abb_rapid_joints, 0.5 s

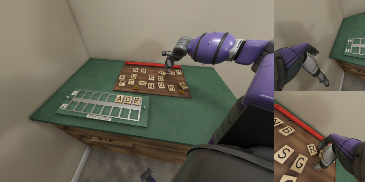R joints 104 94 -88 99 57 -59 64, 435 -574 74, -2 2 -100, 68 -73 -2, 60, tips 15 9 125, 24 84 125, 7 84 125, -10 40 66. L joints 83 39 -16 114 47 -115 30, 525 251 247, 0 0 -100, -100 0 0, 96, tips 15 12 123, 21 -106 124, 4 -106 125, -13 -107 122. Torso joints 417. Base. Head -40 47. Camera 152 -51 447, 52 -44 -73, -64 -76 0
T_ROB_R: MoveAbsJ [103.9,94.4,-88.2,99.2,56.8,-59.1,64.1], vmax, fine, tool0;
T_ROB_R: g_MoveTo 59.9;
T_ROB_R: Set_thumb [14.7,9.3,124.7];
T_ROB_R: Set_index [23.5,84.3,125.4];
T_ROB_R: Set_middle [6.6,84.1,125.3];
T_ROB_R: Set_ring [-9.8,40.1,65.6];
T_ROB_L: MoveAbsJ [82.9,38.8,-16.2,113.6,46.9,-115.2,29.9], vmax, fine, tool0;
T_ROB_L: g_MoveTo 96.0;
T_ROB_L: Set_thumb [15.0,12.0,123.1];
T_ROB_L: Set_index [21.1,-105.7,124.2];
T_ROB_L: Set_middle [4.0,-106.2,125.3];
T_ROB_L: Set_ring [-12.6,-106.9,121.5];
Set_torso [416.9];
Set_base [0.0,0.0,0.0];
Set_head [-40.1,47.1];

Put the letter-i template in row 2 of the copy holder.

T_ROB_R: MoveAbsJ [100.3,93.7,-89.6,86.2,61.8,-47.6,54.5], vmax, fine, tool0;
T_ROB_R: Set_thumb [14.7,9.6,124.7];
T_ROB_R: Set_index [23.5,83.9,125.4];
T_ROB_R: Set_middle [6.6,84.3,125.3];
T_ROB_R: Set_ring [-9.8,40.6,64.8];
Set_base [0.1,0.1,0.0];
